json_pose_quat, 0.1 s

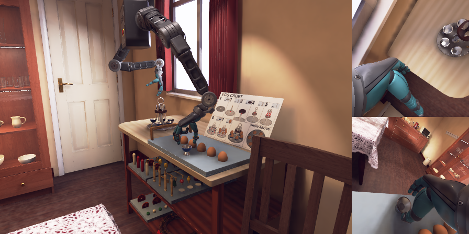R 123 -667 87, -1 0 -100, -97 24 1, 59, tips 15 10 125, 24 84 126, 6 84 125, -10 40 66. L 143 242 243, -70 11 -71, -71 5 70, 96, tips 15 12 123, 21 -106 124, 4 -106 125, -13 -107 122. Base. Camera -224 -1690 436, 27 94 -21, 96 -28 -1
{"right": {"position": [0.123, -0.667, 0.087], "rotation": [0.004, 0.617, -0.787, -0.004], "gripper": 0.059, "thumb": [0.015, 0.010, 0.125], "index": [0.024, 0.084, 0.126], "middle": [0.006, 0.084, 0.125], "ring": [-0.010, 0.040, 0.066]}, "left": {"position": [0.143, 0.242, 0.243], "rotation": [0.239, 0.622, -0.685, -0.295], "gripper": 0.096, "thumb": [0.015, 0.012, 0.123], "index": [0.021, -0.106, 0.124], "middle": [0.004, -0.106, 0.125], "ring": [-0.013, -0.107, 0.122]}, "base": [0.000, 0.000, 0.000]}

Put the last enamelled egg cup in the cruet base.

{"right": {"position": [0.123, -0.668, 0.086], "rotation": [0.004, 0.618, -0.787, -0.003]}}
